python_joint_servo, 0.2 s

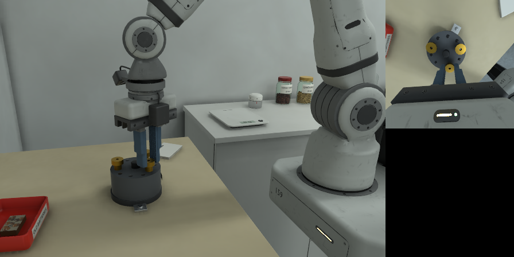R joints 7 13 124 0 43 53, 465 -52 87, 0 -1 -100, -86 -51 0, 21. Torso joints 484. Base. Camera 552 519 343, -28 -90 -32, -96 29 1
arm.servo_j([0.124, 0.228, 2.163, -0.008, 0.748, 0.918])
arm.gripper.move(0.021)
torso.move(0.484)
base.move(0.000, 0.000, 0.000)

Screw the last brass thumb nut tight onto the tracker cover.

arm.servo_j([0.128, 0.226, 2.166, 0.003, 0.746, 1.421])
arm.gripper.move(0.012)
